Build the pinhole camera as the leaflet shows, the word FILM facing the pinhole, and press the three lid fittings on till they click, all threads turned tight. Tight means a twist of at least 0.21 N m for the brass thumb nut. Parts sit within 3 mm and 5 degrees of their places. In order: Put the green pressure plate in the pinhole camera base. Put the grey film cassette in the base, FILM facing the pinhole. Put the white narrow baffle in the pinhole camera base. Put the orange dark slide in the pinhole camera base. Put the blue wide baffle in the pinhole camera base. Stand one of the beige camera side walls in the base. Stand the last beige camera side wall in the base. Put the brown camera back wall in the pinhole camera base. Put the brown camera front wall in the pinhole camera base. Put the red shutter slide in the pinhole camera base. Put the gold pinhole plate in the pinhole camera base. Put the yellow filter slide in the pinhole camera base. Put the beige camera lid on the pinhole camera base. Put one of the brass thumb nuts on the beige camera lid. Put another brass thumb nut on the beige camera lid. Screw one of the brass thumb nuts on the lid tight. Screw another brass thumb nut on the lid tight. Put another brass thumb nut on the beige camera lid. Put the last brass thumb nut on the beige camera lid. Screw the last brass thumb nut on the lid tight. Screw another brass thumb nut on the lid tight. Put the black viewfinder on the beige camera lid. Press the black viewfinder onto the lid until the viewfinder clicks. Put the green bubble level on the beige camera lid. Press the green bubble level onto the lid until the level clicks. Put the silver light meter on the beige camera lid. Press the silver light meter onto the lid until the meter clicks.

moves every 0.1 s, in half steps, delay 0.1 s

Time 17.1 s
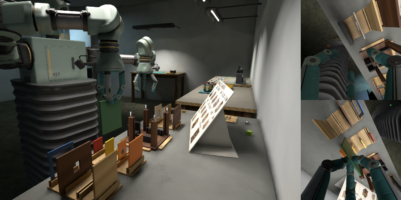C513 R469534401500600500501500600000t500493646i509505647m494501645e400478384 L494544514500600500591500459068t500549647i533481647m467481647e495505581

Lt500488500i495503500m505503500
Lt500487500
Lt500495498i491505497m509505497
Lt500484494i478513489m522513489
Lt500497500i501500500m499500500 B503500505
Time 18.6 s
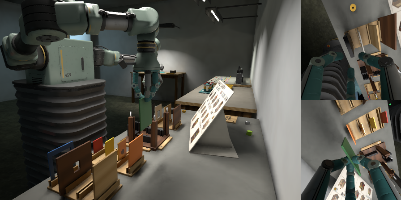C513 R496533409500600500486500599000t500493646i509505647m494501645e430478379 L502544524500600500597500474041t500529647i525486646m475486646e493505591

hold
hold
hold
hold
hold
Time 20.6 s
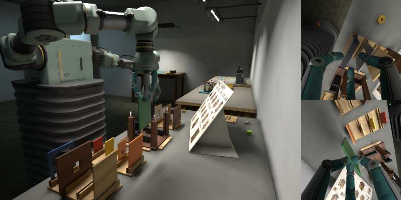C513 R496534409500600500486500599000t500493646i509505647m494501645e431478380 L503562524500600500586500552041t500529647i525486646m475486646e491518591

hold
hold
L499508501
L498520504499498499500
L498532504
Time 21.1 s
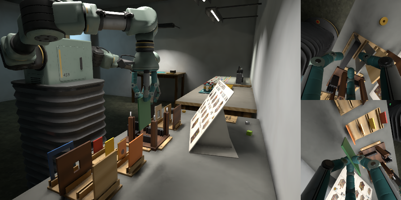C513 R496534408500600500486500599000t500493646i509505647m494501645e431478380 L503564524500600500584500555041t500529647i525486646m475486646e491519591

L497532503
L496522501500500500500
L497510500
hold
Lt500495500i497502500m503502500
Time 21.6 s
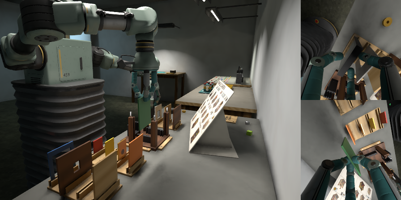C513 R496534409500600500486500599000t500493646i509505647m494501645e431478380 L503569525500600500583500556041t500529647i525486646m475486646e489522592

Li496502500m504502500
Lt500495500
Lt500495500i496502500m504502500
Lt500495500i496502500m504502500
Lt500495500i496502500m504502500
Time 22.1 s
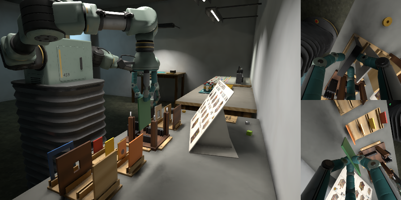C513 R496534409500600500486500599000t500493646i509505647m494501645e431478380 L503569525500600500583500555031t500523647i521488646m479488646e489522592

Lt500495500i496502500m504502500
Lt500495500i496502500m504502500
Lt500500499i501500500m504502500
Li501500500m504503500
Lm505503500
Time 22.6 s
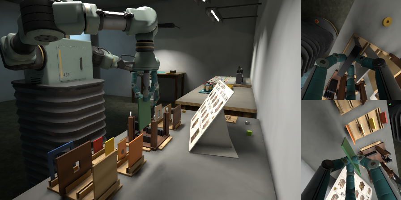C513 R496534408500600500486500599000t500493646i509505647m494501645e431478380 L503569525500600500583500555022t500518647i518489647m484491647e489522592

Lm505503500
Lt500501501m503501500
Lt500496499i493504497m506503497
Lt500491496i486508493m512506492
Lt500488494i482510490m516508489
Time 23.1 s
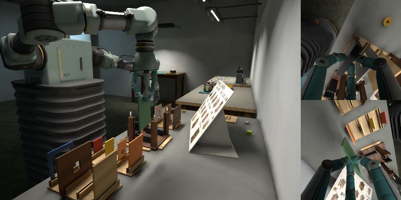C513 R496534408500600500486500599000t500493646i509505647m494501645e431478380 L503569525500600500583500555018t500517646i519490647m488494647e489522592

Li483509491
Lt500491496i483509491m513504493
Lm511502495
Li483510491m511501495
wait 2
L497478500
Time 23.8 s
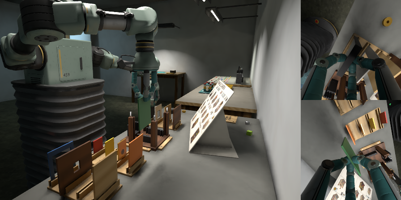C513 R496534409500600500486500599000t500493646i509505647m494501645e431478380 L503569525500600500583500555011t500513644i518490646m493500643e489522592

L497456497
L498424489
L498400474
L502380455i483511491m511499495e549430444
L504372436e555414430
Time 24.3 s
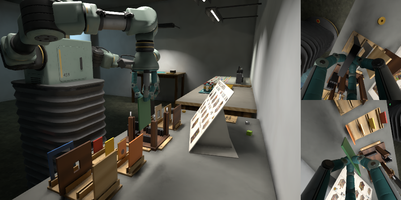C513 R496534409500600500486500599000t500493646i509505647m494501645e431478380 L503557522500600500583500555010t500512644i517489646m492501643e492518590

L506376418e557402414
L505386403e554408397
Re504502504 L507402387t500494497i483513490m512498495e548414384
L507416376e541426371
L507438364e533442362
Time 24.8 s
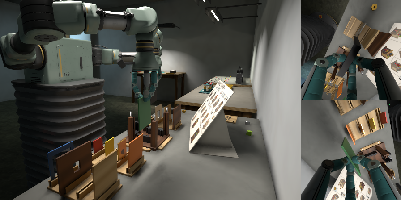C513 R496534408500600500486500599000t500493646i509505647m494501645e431478380 L505533503500600500583500556010t500512644i518490646m493500643e503499572

L506458357
L505480353
L506502354m512497496
L505528361
L504548376
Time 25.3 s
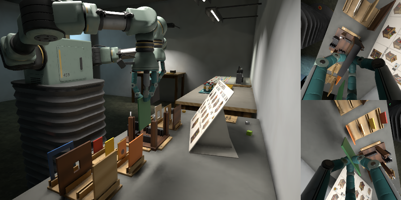C513 R496534408500600500486500599000t500493646i509505647m494501645e431478380 L507527473500600500583500556010t500512644i518490646m493500643e508490542

L502556408
L499550443
L499532476
L497514494
Lm512496495
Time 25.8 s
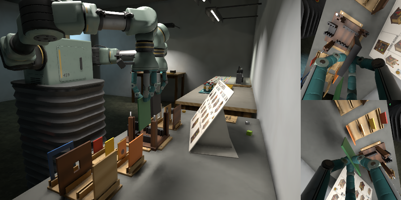C513 R496534408500600500486500599000t500493646i509505647m494501645e431478380 L508538457500600500583500556010t500512644i518490646m493500643e507496525

hold
hold
hold
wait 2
L498496504m511495496
hold
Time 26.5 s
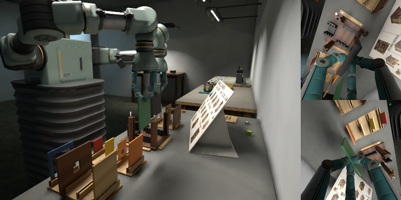C513 R496534408500600500486500599000t500493646i509505647m494501645e431478380 L508538457500600500583500555010t500512644i518490646m493500643e507496525

hold
Li482510491m510502494
L499498501
hold
hold
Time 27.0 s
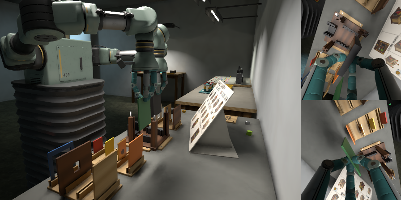C513 R496534408500600500486500599000t500493646i509505647m494501645e431478380 L508538457500600500583500555010t500512644i518490647m493501643e507496525

L500504500503502506500
L500516500502504511500
L500542500502504511500
L500568500503504509500
L499588501501502504500
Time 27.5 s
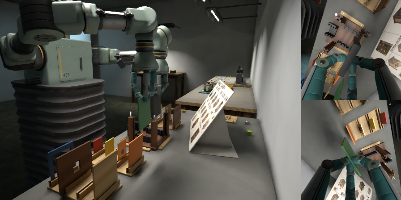C513 R496534408500600500486500599000t500493646i509505647m494501645e431478380 L509541457495600501584503554010t500512644i518490647m493501643e507498525

L499590501i484511491m511500495
L497576503
L497554503
L497528503
hold
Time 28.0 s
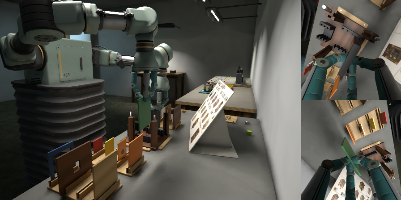C513 R496534408500600500486500599000t500493646i509505647m494501645e431478380 L509558457493600502584505553010t500512644i518490647m493501643e507510525

hold
Li484512491m511499495
hold
hold
L497498500500504500500
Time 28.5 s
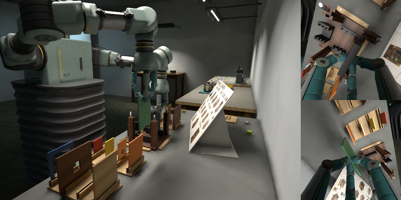C513 R496534408500600500486500599000t500493646i509505647m494501645e431478380 L509560457493600502584505553010t500512644i518490647m493501643e507511526

L497498500501508501500
hold
hold
hold
hold
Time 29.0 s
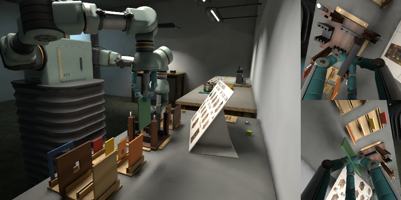C513 R496534408500600500486500599000t500493646i509505647m494501645e431478380 L509560457493600503586505551010t500512644i518490647m493501643e507510525

L497498503501498499500m512498495
L497500503
L497506503e497512494
L499508501e496520496
L499510501e496520496
L499506501e497512497
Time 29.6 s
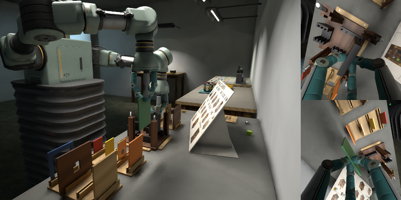C513 R496534408500600500486500599000t500493646i509505647m494501645e431478380 L509561457493600503586504551010t500512644i518490647m493501643e506512525

Le499504496
hold
hold
hold
L496510501499498499500
L497524500499496499500
